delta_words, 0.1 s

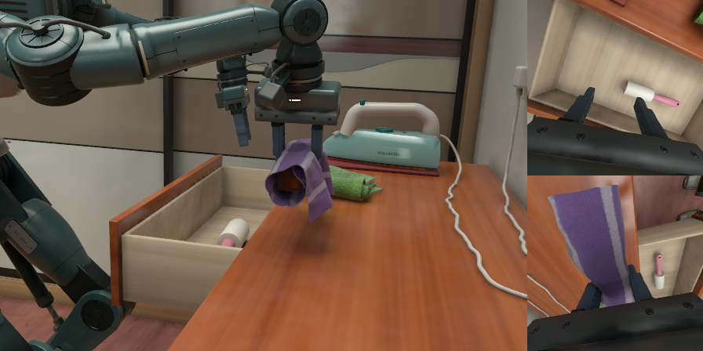R 56 168 754, 6 97 24, -98 1 22, 39. L -35 211 1210, 22 98 0, -6 1 -100, 65. Base. Camera 993, 1 24 97, 100 -4 0

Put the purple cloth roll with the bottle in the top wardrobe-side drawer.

R left 4 up 8 away 5 tipaway 0 close 10 L right 0 B500500500
